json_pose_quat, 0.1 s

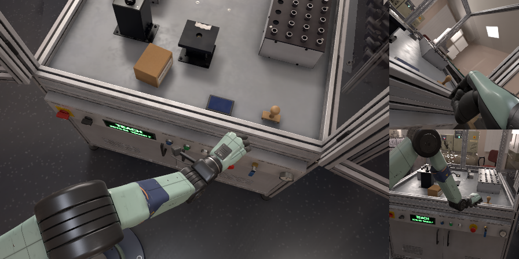R 529 -468 821, 49 -41 -77, 71 -31 63, 0, tips 21 44 80, 17 47 124, 6 43 75, -10 40 66, -22 39 60. Camera 167 -399 1683, 39 8 -92, 28 -96 3
{"arm": {"position": [0.529, -0.468, 0.821], "rotation": [0.323, 0.803, 0.489, 0.110], "gripper": 0.000, "thumb": [0.021, 0.044, 0.080], "index": [0.017, 0.047, 0.124], "middle": [0.006, 0.043, 0.075], "ring": [-0.010, 0.040, 0.066], "little": [-0.022, 0.039, 0.060]}}

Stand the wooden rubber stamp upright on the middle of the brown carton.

{"arm": {"position": [0.577, -0.498, 0.854], "rotation": [0.246, 0.861, 0.440, 0.066], "index": [0.017, 0.048, 0.125], "ring": [-0.010, 0.040, 0.067], "little": [-0.023, 0.039, 0.060]}}
